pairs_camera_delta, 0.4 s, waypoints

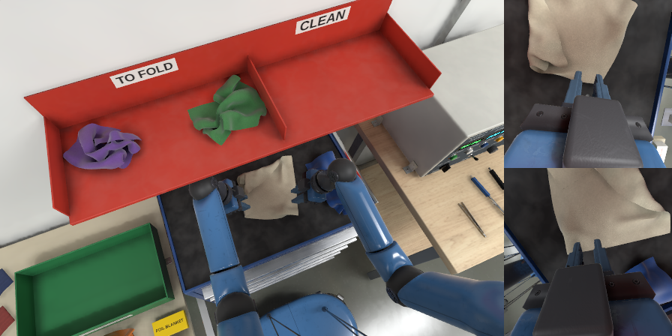R 146 92 993, -42 36 83, 0 -92 40, 24. L -27 114 990, 46 28 84, 27 86 -43, 24. Base. Camera 991, -2 -44 -90

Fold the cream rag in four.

R: position x=-3 y=+24 z=-3 rotation rx=-2.3 ry=-1.4 rz=-3.4 | L: position x=+8 y=+11 z=+2 rotation rx=-0.2 ry=+3.8 rz=+10.9
